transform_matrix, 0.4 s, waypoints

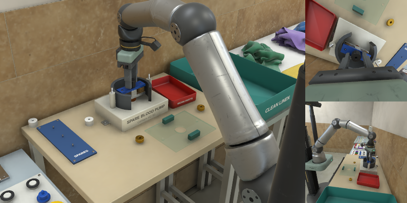R 634 -103 119, 0 0 -100, -49 87 0, 39. Camera -239 576 710, 64 -57 -52, -66 -75 1
matrix: -0.869 -0.495 -0.003 0.634 -0.495 0.869 0.004 -0.103 0.001 0.005 -1.000 0.119; gripper: 0.039

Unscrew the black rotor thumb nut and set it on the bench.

matrix: -0.927 -0.375 -0.005 0.635 -0.375 0.927 0.002 -0.103 0.004 0.004 -1.000 0.120
